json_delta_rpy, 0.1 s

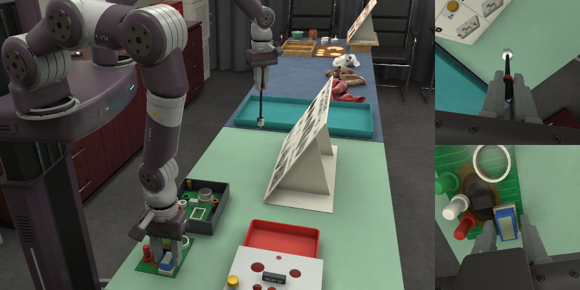R 324 -269 834, 0 0 -100, 99 -13 0, 36. L 496 357 1038, 0 0 -100, -89 -45 0, 13. Base. Camera 558 -917 1451, -15 88 -45, 99 15 -3

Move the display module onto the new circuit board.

{"right": {"position": {"x": -0.2, "y": -0.2, "z": -1.1}}, "left": {"grip": 0.00}}
